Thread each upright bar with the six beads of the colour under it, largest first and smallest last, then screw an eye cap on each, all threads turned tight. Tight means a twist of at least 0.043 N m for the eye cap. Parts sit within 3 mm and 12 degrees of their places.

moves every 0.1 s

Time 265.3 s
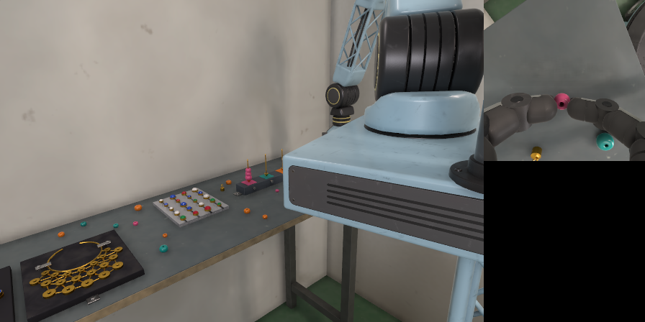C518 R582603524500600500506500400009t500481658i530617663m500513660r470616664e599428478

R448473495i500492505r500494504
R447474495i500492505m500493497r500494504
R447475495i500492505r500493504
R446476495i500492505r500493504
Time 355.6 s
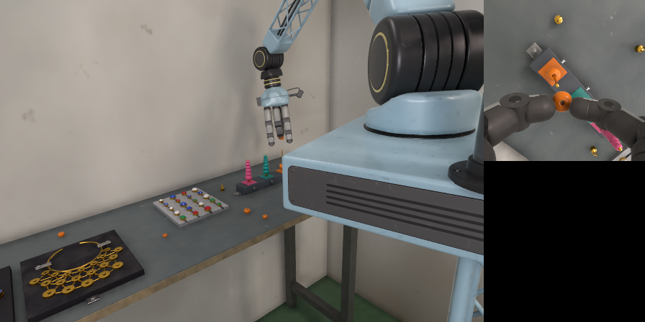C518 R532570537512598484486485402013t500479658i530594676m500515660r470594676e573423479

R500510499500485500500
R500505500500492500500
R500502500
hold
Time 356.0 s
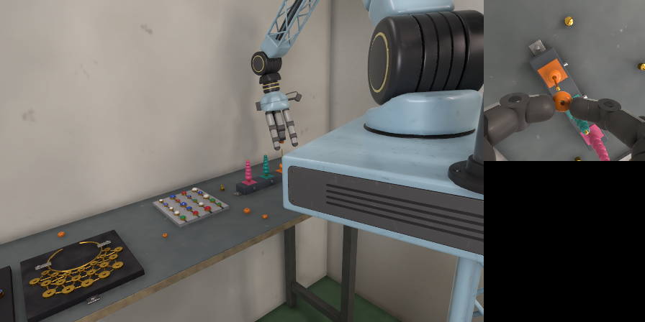C518 R532573536515598486505485401013t500479658i530594676m500515660r470594676e573425480

hold
hold
R500504500502500496500
R500508500504500492500
R499509500505500491500
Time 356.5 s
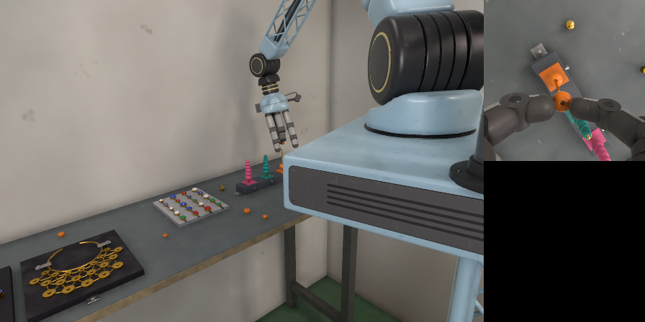C518 R532575537519597488504487401013t500479658i530594676m500515660r470594676e569425480

R500507500504500492500
R502507499
R500509499
R500509500
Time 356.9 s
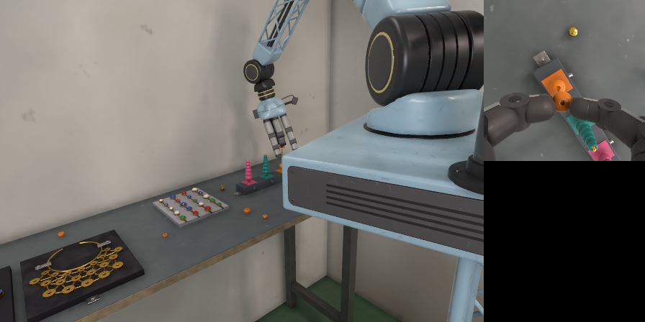C518 R533578537526596492503491400013t500479658i530594676m500515660r470594676e563426480

R500507500
R500506499
R500507499
R500512500
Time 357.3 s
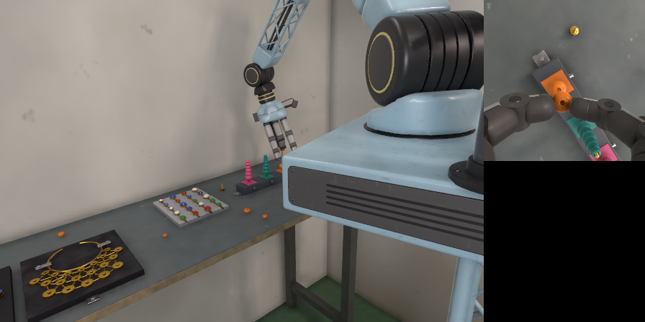C518 R532581536526596492504491400013t500479658i530594676m500515660r470594676e563427482

R500518500
R500523500
R500525500
R500521500
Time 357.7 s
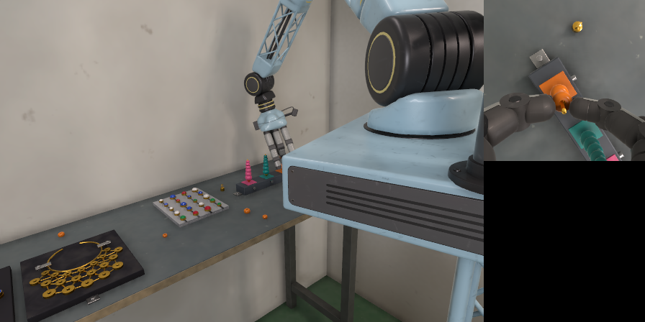C518 R532589536526596492504491401013t500479658i530594676m500515660r470594676e561433485

R500515500m500493496
R500507500
hold
hold
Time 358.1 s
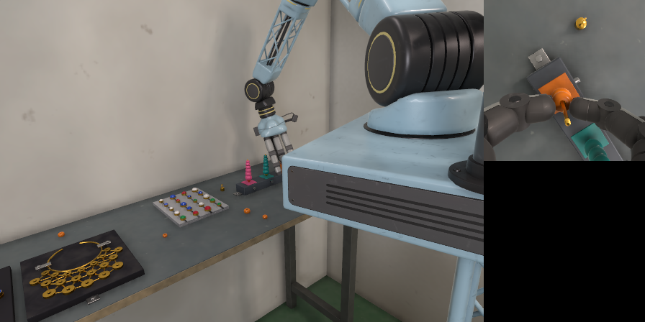C518 R532593537526596492504491400013t500479658i530594676m500515660r470594676e560435487

hold
R500501500t500502499m500496498
Rt500501500m500499500
R500500500t500499500m500501500
R500497500
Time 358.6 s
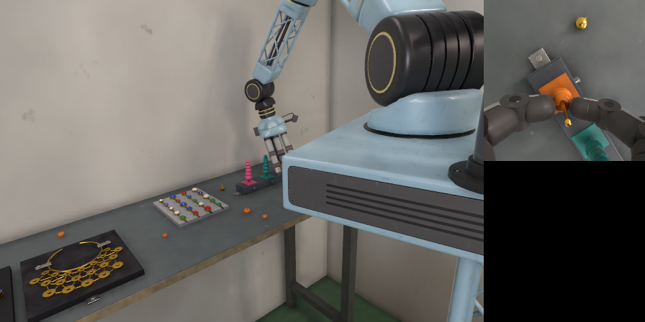C518 R532593537526596492504491400013t500479658i530594676m500515661r470594676e560435487

R500490500t500498500m500502500
R500480499t500496500i500513494m500506500r500513494
R498464497t500493500i500517491m500509500r500520489
R495454490500500501500t500493500i500517490m500509500r500520488
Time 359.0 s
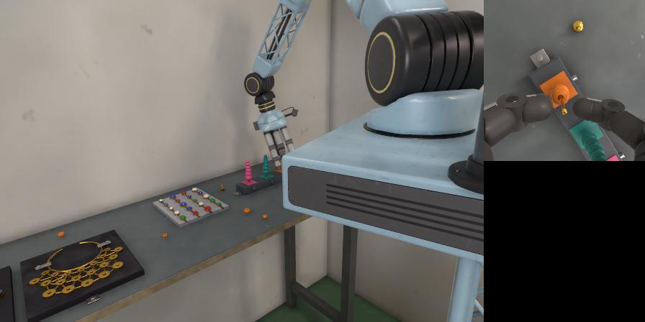C518 R532586536526596492504491400021t500476658i530604672m500520660r470605672e561430484

R486460476501500503500t500496500i500516489r500515490
R478476460501500504500i500514490r500512490
R471493450501500505500i500511492r500509493
R469502448501500505500i500506495
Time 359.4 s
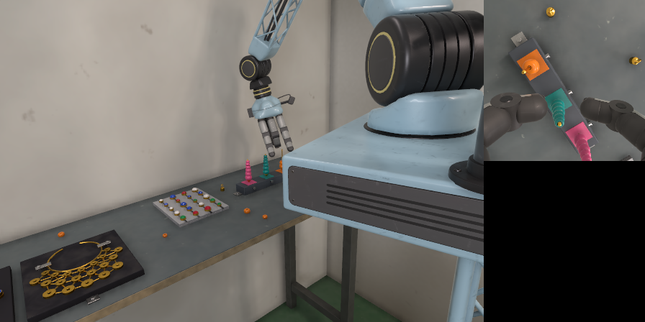C518 R526575525522597494504493400031t500472658i530621661m500526661r470620661e561417473

R471509448501500505500
R471513449501500506500i500501499r500501499
R471518450501500506500i500502498
R471520451502500506500
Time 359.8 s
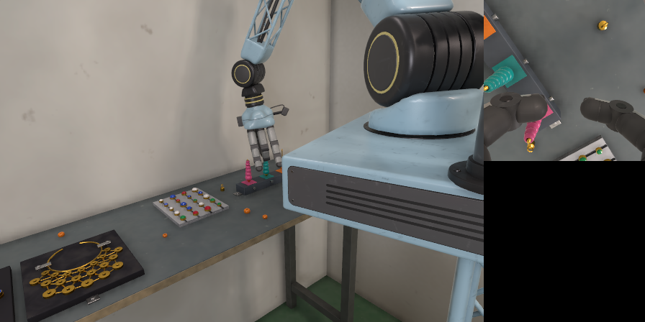C518 R514580502513599496504496400031t500471658i530623659m500526661r470624657e554413468

R472523452502499506500
R473525453501499506500i500503497
R475528455501500506500e466508500
R477531459501500505500e463512502
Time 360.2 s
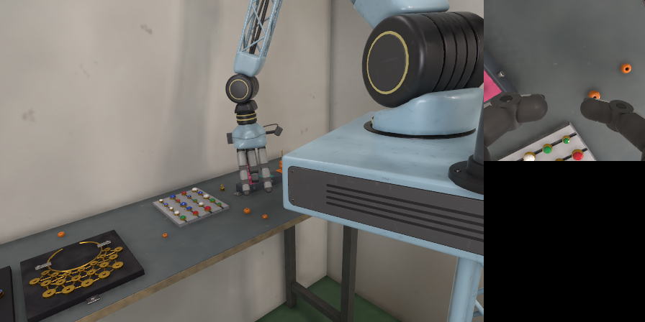C518 R504590483506600499505499400031t500471658i530622659m500526661r470625657e541414465

R481531466501500504500e460515501
R486529475500500504500e458516498
R492523486e465513496
R497517493e474511497
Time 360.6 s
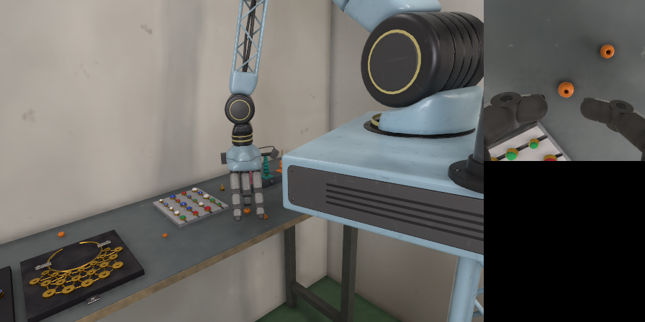C518 R498601472501600499505499400031t500471658i530622659m500526661r470625657e525420464

R499509498501499501500e487506499
Re495502500
hold
R500500500
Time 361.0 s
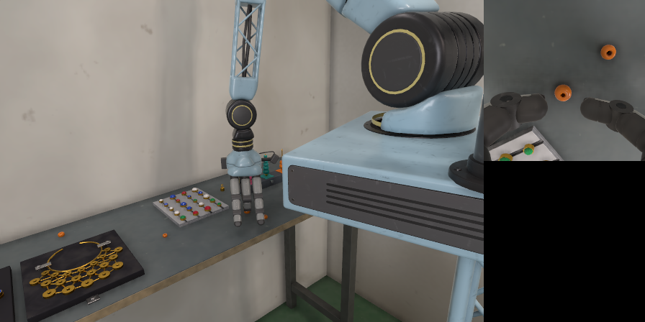C518 R498604471500600500506500400031t500471658i530622659m500526661r470625657e521421463

hold
R500503500t500504500i500503498m500496500
R500510500t500505500m500494500
R500514500
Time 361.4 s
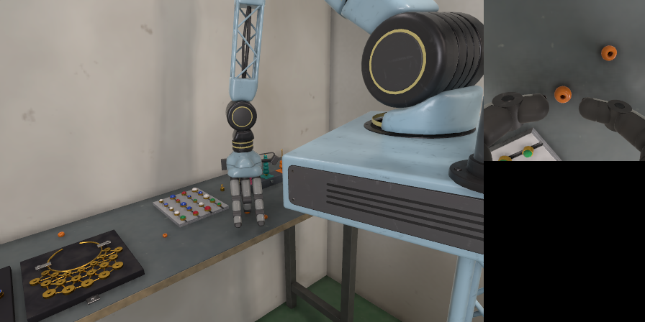C518 R498605471500600500506500400026t500474658i530623658m500523661r470625657e520422464

R499512500t500504500m500494500
R501507500t500503500m500494500
R500503500t500503499m500494499
Rt500504499m500494499
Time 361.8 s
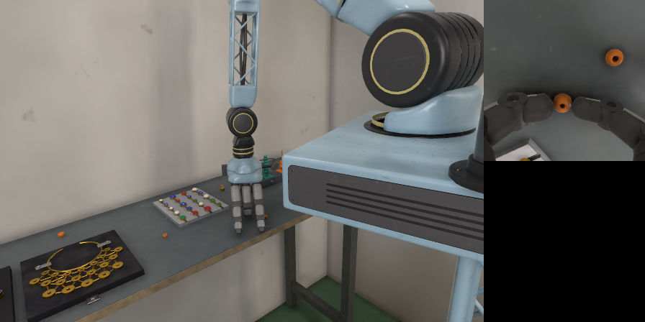C518 R498609471500600500506500400016t500477659i530625657m500516660r470625657e515425463

Rm500495500
Rt500500499i500499501m500498499r500499501
Rt500501498i500495505m500496497r500495504
Rt500502498i500493506m500495496r500493506
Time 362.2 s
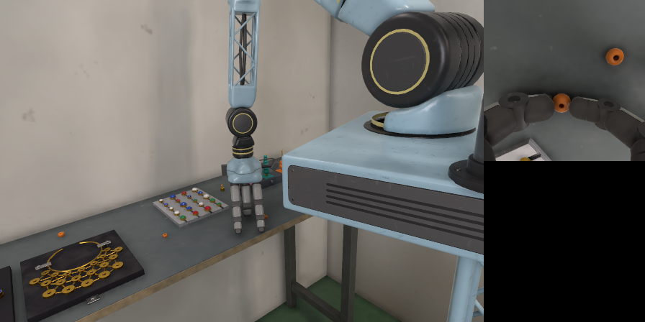C518 R498609471500600500506500400013t500478658i530624657m500515661r470624657e515425463

Rt500504499i500493506m500495498r500493506
Rt500504499i500492506r500492506
Ri500492506m500495498r500492506
R500501500i500492506r500492506
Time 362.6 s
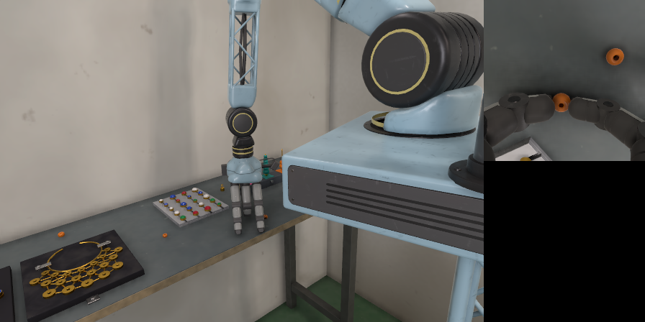C518 R498609471500600500506500400012t500479658i530615665m500514660r470615665e515425463

Ri500492505r500492505
Ri500492505r500492505
hold
R500502501i500492505r500492505
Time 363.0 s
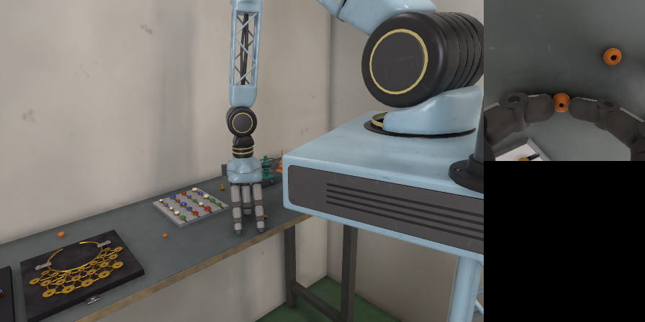C518 R498609471500600499506499400012t500479658i530612667m500514660r470611667e517425465

R500501502
R501493502
R502484505i500492505r500492505
R507475513t500504498i500492505m500494498r500492505e527481495
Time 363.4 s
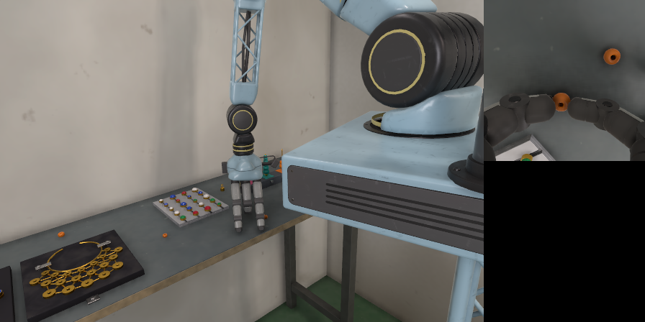C518 R498607471500600499506499400011t500479658i530607670m500513660r470606671e521423465

R512471522i500492504r500493504e540480499
R518469531e546480501
R521471536e544483501
R523473538i500496502e544487502
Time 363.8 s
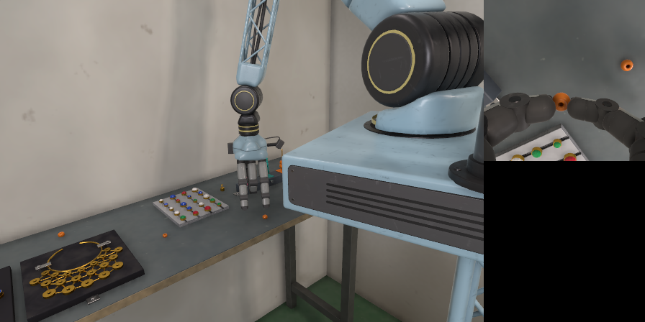C518 R504594482500600500506500400011t500479658i530598675m500513660r470599675e537415465

R524475540
R525476542
R526476545
R527476546
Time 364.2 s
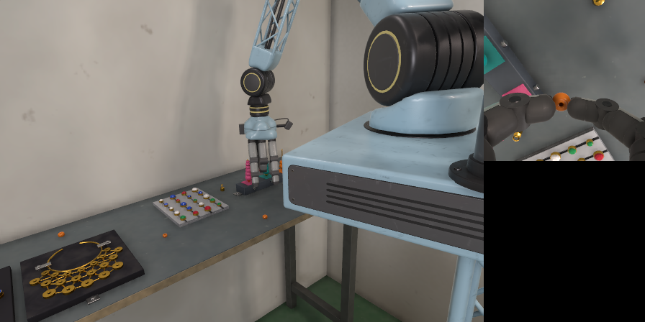C518 R513584499500600500506500400011t500479658i530595676m500513660r470598675e556412468

R528477548
R529479549
R529481549
R529483549
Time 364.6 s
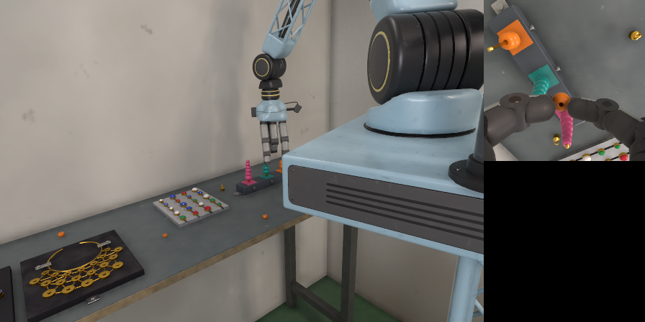C518 R523576519500600500506500400011t500479658i530595677m500513660r470598675e572413470

R526487544
R521492536
R514499525
R509504515
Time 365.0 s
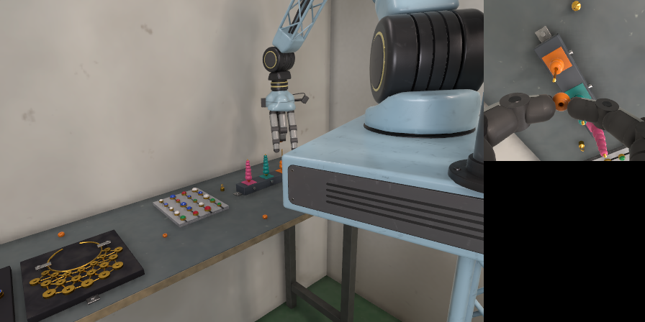C518 R532572535500600499506499400011t500479658i530595677m500513660r470598675e580417473

R504505507
R502503503
hold
hold
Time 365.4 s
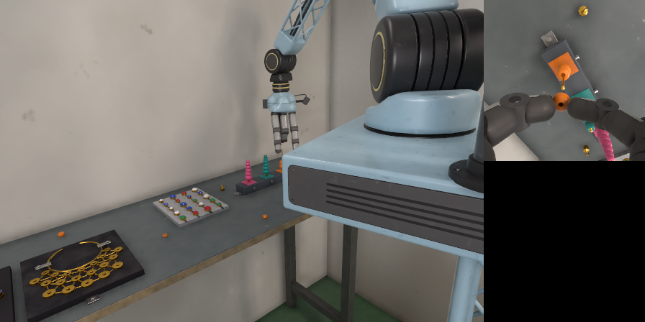C518 R533573537500600500506500400011t500479658i530595677m500513660r470598675e580419475

hold
R500506499
R499512498
R499515498
R499512499
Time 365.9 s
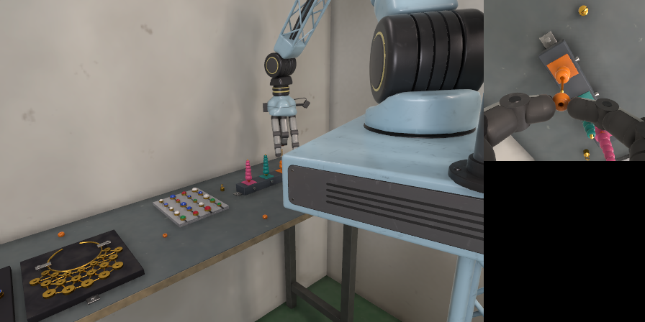C518 R533577536500600500506500400011t500479658i530595677m500513660r470598675e579420476

R500509500
R500506500
R500505500
R500507500
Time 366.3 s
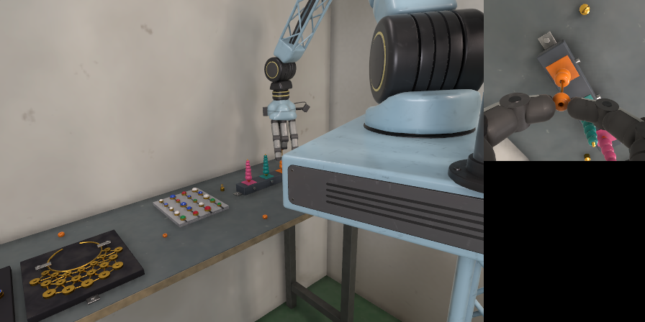C518 R532580536500600500506500400011t500479658i530595677m500513660r470598675e579422478

R501514500
R500521500
R500522500
R500518500
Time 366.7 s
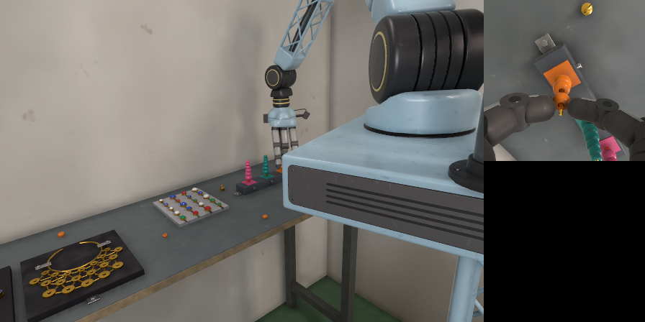C518 R533587536500600500506500400011t500479658i530595677m500513660r470598675e577426481

R500511500
hold
hold
hold
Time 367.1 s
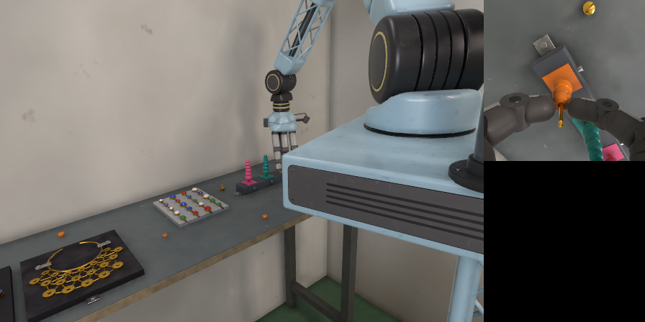C518 R533590536500600500506500400011t500479658i530595677m500513660r470598675e577428483

hold
R500501500t500503499m500495497r500499500
Rt500501500m500498499
R500500500t500499500m500501500r500501500
R500496500r500501500
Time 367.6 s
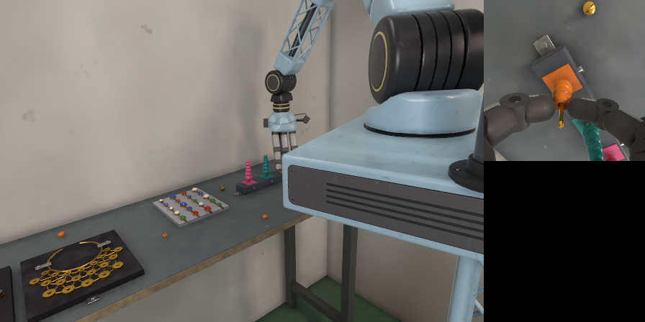C518 R533590536500600500506500400011t500479658i530595677m500513660r470599675e576428483

R500490499t500498500m500502500
R498482499t500497500i500511494m500506500r500509494
R490471495500502500500t500494500i500517491m500509500r500514491
R479465491500503500500t500493500i500517490m500510500r500516490
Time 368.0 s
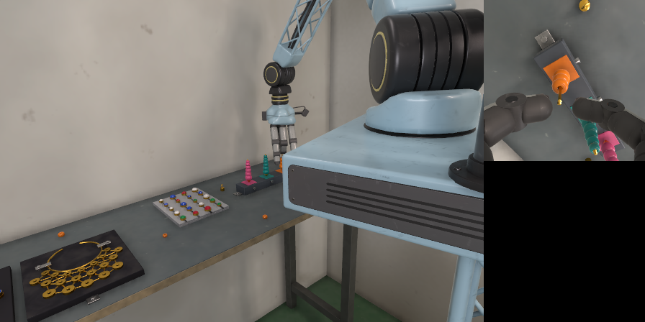C518 R530582535500600500504500400021t500475658i530607670m500520660r470608669e577424479

R464471483500504500500t500495500i500516489r500516489
R453484479500504499500t500499500i500512491r500513490
R447495477499505499500i500511491
R446499477499505500500t500501500i500507494r500505495
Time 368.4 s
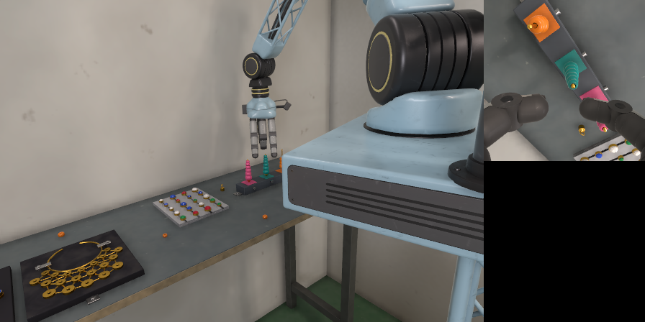C518 R515576528501600500499500400029t500472658i530620661m500525660r470622659e566417474

R447501475500505500500
R447502475500505500500
R446504475500506500500i500501499r500501499
R446505476500506501500
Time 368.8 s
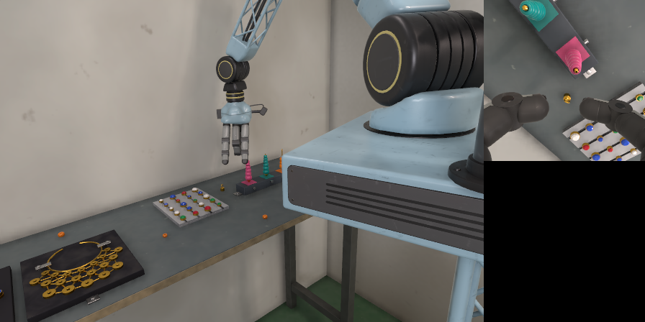C518 R491577516501600500490500401029t500473658i530624657m500525660r470624657e551417472

R447505477500506501500
R447505476500506501500
R447506476500507500500
R447507477500507500500
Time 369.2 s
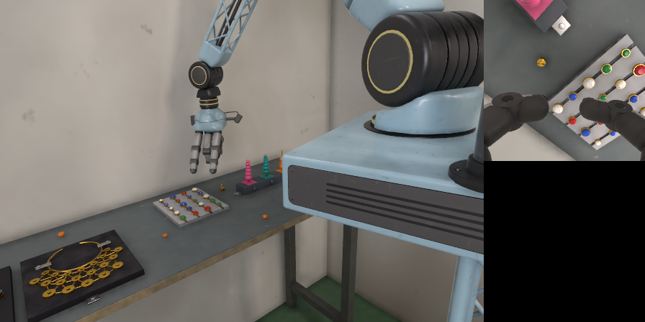C518 R470579505501600500481500402029t500473658i530624657m500525660r470624657e535419469

R447507477500507500500
R447508476500506501500
R447508476500506501500
R447508476500507500500
